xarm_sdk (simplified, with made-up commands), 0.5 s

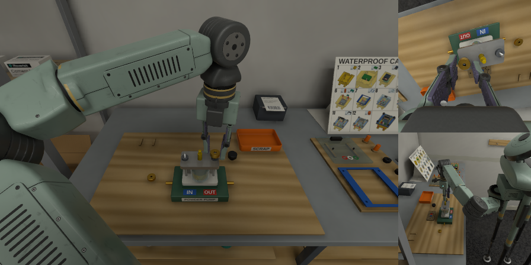R 586 -41 1030, 0 0 -100, 24 97 0, 30. Base. Head 0 39. Camera 242 0 1357, 78 0 -63, 0 -100 0
arm.set_servo_cartesian([586.4, -40.8, 1029.9, -179.9, 0.1, 166.0])
arm.set_gripper_position(209)
base.move(0.0, 0.0, 0.0)
head.move(0.0, 39.0)

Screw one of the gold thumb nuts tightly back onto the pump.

arm.set_servo_cartesian([586.2, -40.8, 1019.8, -179.9, 0.1, 227.2])
arm.set_gripper_position(96)
base.move(-0.1, 0.1, 0.0)
